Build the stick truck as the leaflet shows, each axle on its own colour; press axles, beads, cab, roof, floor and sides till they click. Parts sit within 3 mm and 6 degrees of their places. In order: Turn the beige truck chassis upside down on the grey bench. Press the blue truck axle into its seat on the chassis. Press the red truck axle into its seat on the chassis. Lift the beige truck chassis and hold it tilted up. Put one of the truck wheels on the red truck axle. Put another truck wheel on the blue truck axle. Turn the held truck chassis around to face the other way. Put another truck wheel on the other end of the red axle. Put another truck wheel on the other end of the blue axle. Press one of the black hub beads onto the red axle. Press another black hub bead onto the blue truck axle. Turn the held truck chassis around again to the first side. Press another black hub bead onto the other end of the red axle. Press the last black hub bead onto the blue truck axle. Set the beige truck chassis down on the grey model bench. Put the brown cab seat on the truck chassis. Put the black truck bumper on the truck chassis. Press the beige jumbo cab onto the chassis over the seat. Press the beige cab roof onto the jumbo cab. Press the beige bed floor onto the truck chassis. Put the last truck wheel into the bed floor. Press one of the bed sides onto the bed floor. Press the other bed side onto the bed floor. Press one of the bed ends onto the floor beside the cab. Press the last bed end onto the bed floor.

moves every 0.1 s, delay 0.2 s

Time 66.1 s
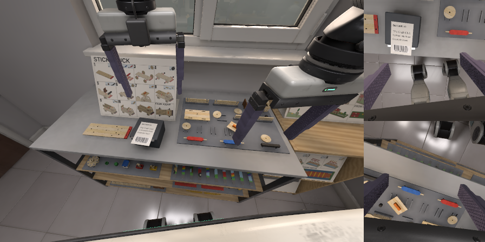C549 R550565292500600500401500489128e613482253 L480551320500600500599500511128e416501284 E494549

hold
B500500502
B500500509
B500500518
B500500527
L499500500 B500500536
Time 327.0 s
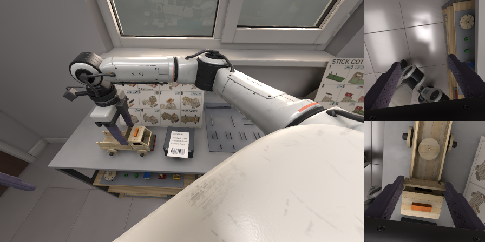C549 R444601319500600500501500600073e519539328 L399590255500600499502501600087e376527185 E467549

hold
R501500501500501500500
R501501501
R500502500
R500503500
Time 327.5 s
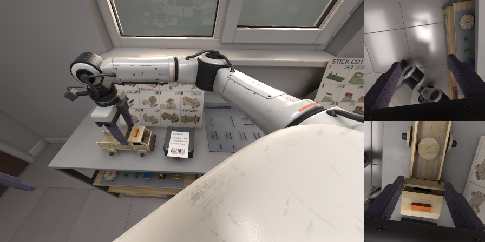C549 R445601319500600500502500600073e519540328 L399590255500600499502501600087e376527185 E467549

R500504500
R500505500
R500505500
R500505500
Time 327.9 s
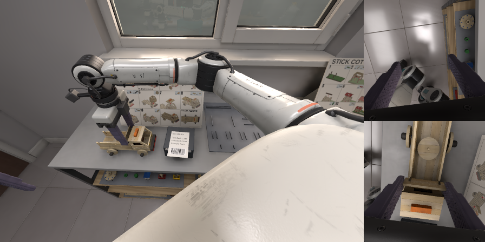C549 R445602319500600500502500600073e519540328 L399590255500600499502501600087e376527185 E467549

R500505500
R500505500
R500505500
R500505500
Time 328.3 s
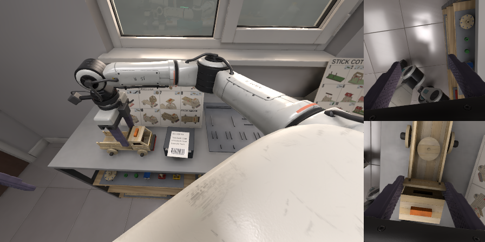C549 R445605319500600500502500600073e519541328 L399590255500600499502501600087e376527185 E467549

R500505500
R500505500
R500505500
R500505500
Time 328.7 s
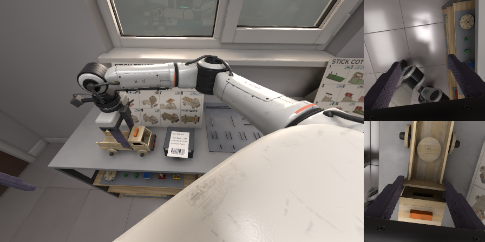C549 R445607319500600500502500600073e519542328 L399590255500600499502501600087e376527185 E467549

R500505500
R500505500
R500505500
R500504500
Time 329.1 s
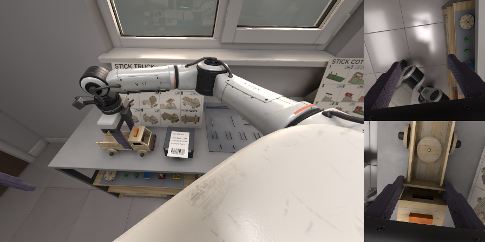C549 R445609319500600500502500600073e519543328 L399590255500600499502501600087e376527185 E467549

hold
hold
hold
R500500500500500500510
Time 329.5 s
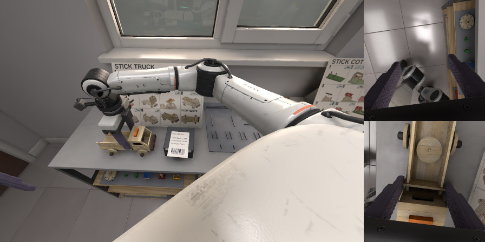C549 R445610319500600500502500600073e519544328 L399590255500600499502501600087e376527185 E467549

hold
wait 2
R500498500
R500493500
R500484500
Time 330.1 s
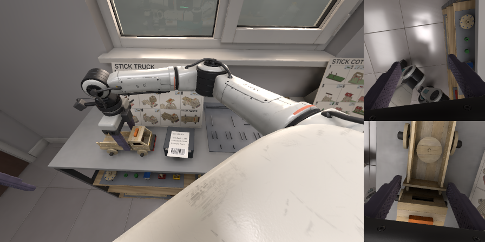C549 R445610319500600500502500600083e519544328 L399590255500600499502501600087e376527185 E467549

R500471500
R502461500500501500500
R509459501500502500500
R518466503500504500500
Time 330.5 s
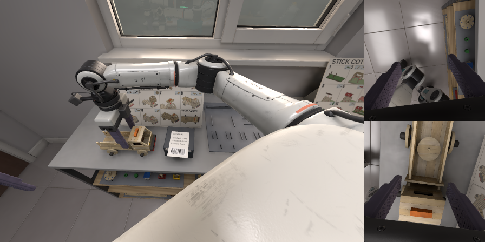C549 R445603319500600500502500600083e519541328 L399590255500600499502501600087e376527185 E467549

R531479505501507500500
R543491507501510500500
R553500509500512500500
R559505510500514499500
